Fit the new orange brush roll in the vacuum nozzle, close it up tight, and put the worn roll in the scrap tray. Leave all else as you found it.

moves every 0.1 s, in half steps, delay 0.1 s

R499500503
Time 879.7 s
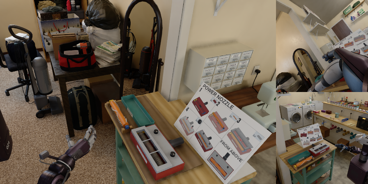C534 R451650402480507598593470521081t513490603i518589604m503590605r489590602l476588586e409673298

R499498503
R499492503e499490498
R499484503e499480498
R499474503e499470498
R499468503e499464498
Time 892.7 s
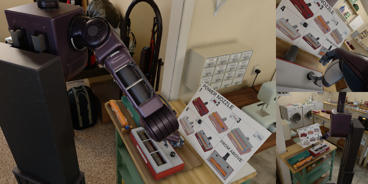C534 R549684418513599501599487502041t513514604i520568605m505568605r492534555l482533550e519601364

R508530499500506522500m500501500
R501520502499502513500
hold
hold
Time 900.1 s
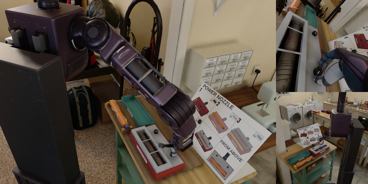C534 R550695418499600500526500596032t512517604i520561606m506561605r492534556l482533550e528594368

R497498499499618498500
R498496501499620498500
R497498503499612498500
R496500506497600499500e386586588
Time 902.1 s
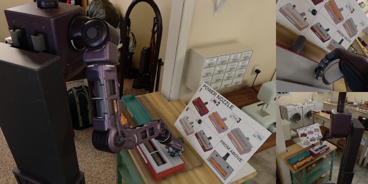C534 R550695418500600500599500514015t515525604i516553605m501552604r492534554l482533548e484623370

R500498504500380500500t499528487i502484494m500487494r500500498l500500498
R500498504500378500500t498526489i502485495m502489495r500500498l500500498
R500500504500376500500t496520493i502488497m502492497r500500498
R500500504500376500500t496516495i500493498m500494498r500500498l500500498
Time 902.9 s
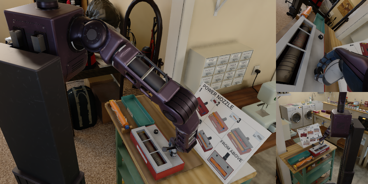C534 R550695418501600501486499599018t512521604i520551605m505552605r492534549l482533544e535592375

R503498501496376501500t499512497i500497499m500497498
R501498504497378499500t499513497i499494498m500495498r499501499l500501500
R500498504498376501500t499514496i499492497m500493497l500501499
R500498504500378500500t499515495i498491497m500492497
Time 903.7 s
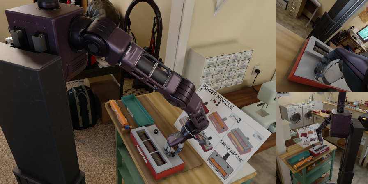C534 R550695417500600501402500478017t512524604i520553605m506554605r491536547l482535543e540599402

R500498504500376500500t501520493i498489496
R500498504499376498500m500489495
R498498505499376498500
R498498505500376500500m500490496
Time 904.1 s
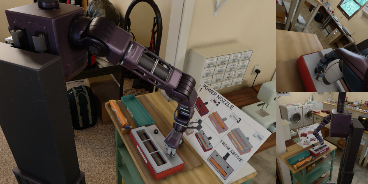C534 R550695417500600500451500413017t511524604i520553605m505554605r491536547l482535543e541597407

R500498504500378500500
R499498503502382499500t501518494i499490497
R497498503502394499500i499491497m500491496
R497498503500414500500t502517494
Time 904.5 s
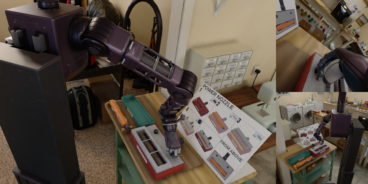C534 R550695417500600500533500405017t511524604i520552605m505554605r491536547l482535543e542595406

R497498503500446500500t502516495i498492498m500492497
Rt502515496
Rt501512496i499494498m500493497
Rt501509498i499495498m500495498
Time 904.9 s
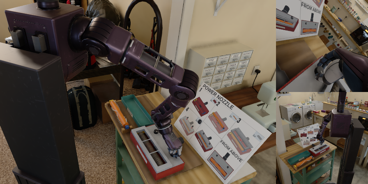C534 R550695418500600500568500426017t511524604i520553606m505554605r491536547l482535543e543594404

hold
R499498503500502500500t500504499i499497499m500497499
R499498503500506500500t500501500i500499500m500499500
R499498503500520500500t500498500i500502500m500502500
R498498501500540500500t500496500i500504500m500504500
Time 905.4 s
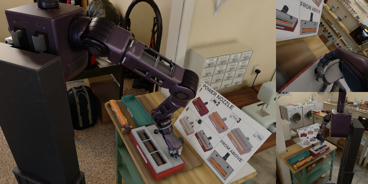C534 R550695418500600500565500424019t511523604i520554606m505555606r491536547l482535543e543594404

R498500501500566500500t501494500i500508500m500506500r500500501l500500501
R498500501500594500500m500505500r500498505l501497503
R498500501500612500500t501498500i500504500r500499504l500499504
R498498501500620500500m500501500r500498504l501498503
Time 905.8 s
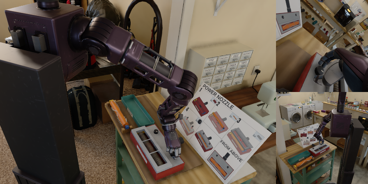C534 R550695418500600500521500402031t512517604i520561606m505561606r492535549l482534544e542595406

R498498501500622500500r500499504l500500504
R498498501498622501500r500500504
R497498499500620500500
R496498501501620502500r500500502l500500501
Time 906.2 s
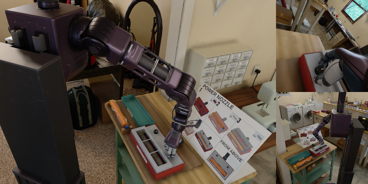C534 R550695418500600500442500419032t512517604i520562605m505562606r492534554l482533549e541597407

R497498499500620500500
R498500501500622500500
R497500499502620499500l501500501
R497498499502620499500
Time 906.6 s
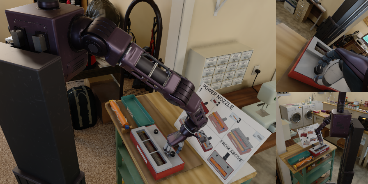C534 R550695418500600499401500488032t512517604i520562605m505562606r492533556l482533549e539600403

R497498499502620499500
R498498501500620500500
R497498499502620499500
R496498500502622499500
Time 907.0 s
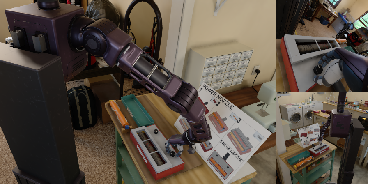C534 R551695418500600499423500564032t512517604i520562605m505562606r492534556l482533550e538597390

R496498500502622499500
R494498502503618501500
R493500503500620500500
R493502503500622500500
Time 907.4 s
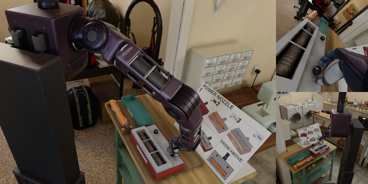C534 R551695418500600501496499600032t512517604i520562605m505562606r492534556l482533550e535592376

R494500500500620500500
R495496498500622500500
R497496499499620498500
R498496501499622498500e310628541
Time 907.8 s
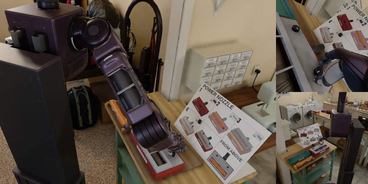C534 R550695418499600501571501571032t512517604i520562605m505562606r492534556l482533550e513603360

R497498503497614497500
R496500506497598499500e395580589
R496500506497570499500e448548565
R500498504499536496500
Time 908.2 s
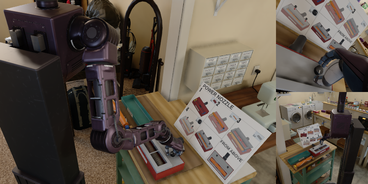C534 R550695417498600501600502506032t512517604i520562605m505562606r492534556l482533550e482624371

hold
hold
hold
hold
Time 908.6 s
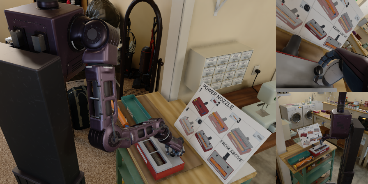C534 R550695417500600500600500496032t512517604i520562605m505562606r492534556l482533550e479627375

R500498504
R501498504
R501498504
R501498504
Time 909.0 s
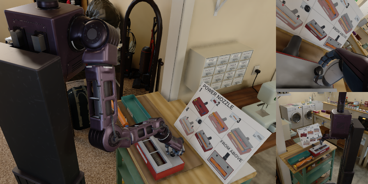C534 R550695418500600500600500497032t512517604i520562605m505562606r492534556l482533550e480627375

hold
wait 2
Rt501505500i500494500m500494500
R498500501500498500500
Ri500494500m500494500
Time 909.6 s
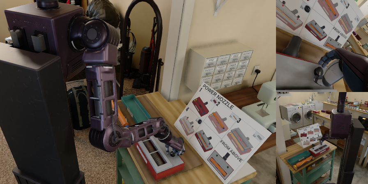C534 R551695418500600500600500497030t512518604i520561606m505561606r492534556l482533550e480627375

R498500501500496500500t500500499i500499500m500499500
R499500503500494500500t501513497i499494498m500494497r500500499l500500499
R499500503500490500500t503530488i498486495m499486493r500500497l500500498
R501498502500476500500t505541477i497479491m499480489
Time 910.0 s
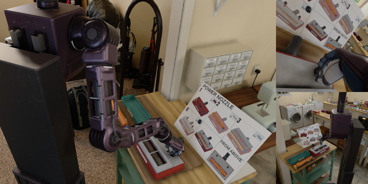C534 R550695418500600500600500499021t513522604i520555605m505555605r492534556l482533550e480626374

R501498502500458500500t506543473i497479490m499479488l500500498
R503498501500426500500t506543472i497478490m500478488r500500498l501500498e580438430
R503498503500398500500t504540475i497480491m500480489r500500498
R503498503500382500500t503536479i495486494m500483491r500500498l501500498
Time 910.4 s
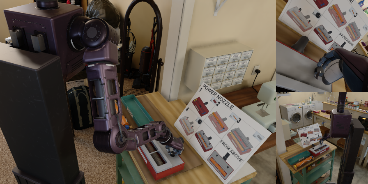C534 R550695418500600500596500527014t515525604i522550604m505553604r492533553l482533547e487620367

R502498506500376500500t501530485i495492496m501486493r500500498l500500498
R503498507502376499500t500522491i495496499m501490496r500500498
R504498505500376500500t499514495i498499499m499494497r500500498l500500498
R506498504500376500500t498510497i498501500m500496499r500500498e621442599
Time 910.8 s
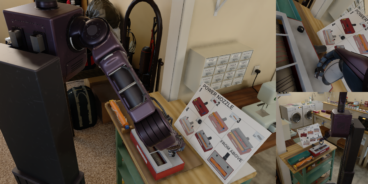C534 R549695418500600500547500588014t514525603i521549604m505554604r492533550l482533545e519599362

R508496503500376500500t498509497i499502500m500497499r500501498
R505496502498376501500t496516495i499498499m500495498l500501499
R505496502498378501500t497527489i499491497m500490496
R506496504498376501500t499536481i498485494m499485492r500501500
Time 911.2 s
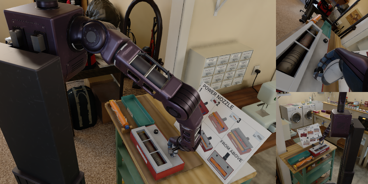C534 R550695418501600501467499594017t517523603i519552604m505553604r492534548l482533544e537592379

R505498507498376501500t499537479i498483493m499482491l500501500
R503498507497378499500t498537479i497481492m499480490r499501499
R502496510499378498500t497534481m502480490
R502496510499376498500t495530484i496485494m503482491r500501499
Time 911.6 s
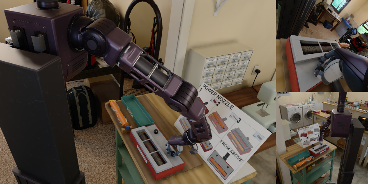C534 R550695417500600501408500539011t519529602i521551604m501553604r492535548l482535543e539597394

R499498509498376501500t493526488i497488496m499485493r500501499l500500499
R499498509498376501500t491518493i498493498m500489495
R497498510500376500500t490512496i499496499m501491497
R495498510502376499500t492508498i499499500m502493498
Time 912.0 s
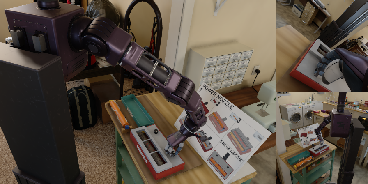C534 R551695417500600500409499458013t516527603i520550604m504554605r492536547l482535543e540599405

R495498509502378499500t495506498i499501500m501494498
R492498507500376500500t497504498i499502500m500495498
R494498507500374500500t497504498r500500501l500500501
R493498505500376500500t498509497i499498499m500492497
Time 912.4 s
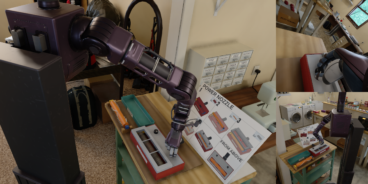C534 R551694417500600500470500405017t513524604i520552605m506555606r492536547l482535542e542596407

R495498504500380500500t499517495i499493498m500488496r500500502
R494498502500392500500t501529488i498487495m499483492l501500501
R494498502500412500500t503536482i498483494m498480490r499500500
R494498500502446499500t502533483i498485494r500500499
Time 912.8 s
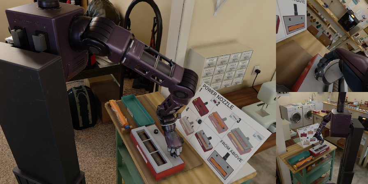C534 R551694418500600500548500412016t513525604i520551604m506555605r492536548l481535543e543594406

Rt502531485i497487495m498481491l500500499
R496500500500494500500t501526489i497491497m498485494
Rt500519493i497494498m499488495r500501499
Rt499514496i499496499m503491497
